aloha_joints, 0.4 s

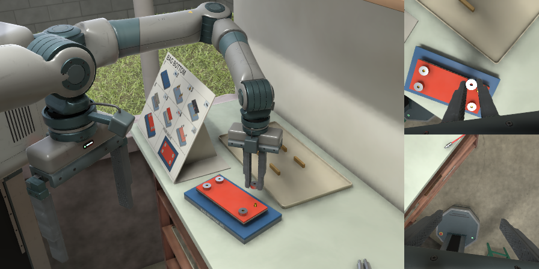R joints 119 30 -102 112 -66 84 -101, 513 -103 352, 0 0 -100, 0 -100 0, 128. L joints 89 70 -104 113 83 -76 148, 505 425 92, -1 0 -100, 97 23 -1, 22. Torso joints 737. Camera 969 -434 809, -51 70 -50, 82 56 -5
[1.546, 1.214, -1.823, 1.980, 1.454, -1.328, 2.587, 0.18, 2.078, 0.526, -1.776, 1.963, -1.147, 1.467, -1.771, 1.00, 0.737]

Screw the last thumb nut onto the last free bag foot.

[1.523, 1.152, -1.835, 1.953, 1.432, -1.296, 2.858, 0.00, 2.080, 0.526, -1.775, 1.963, -1.144, 1.468, -1.771, 1.00, 0.736]
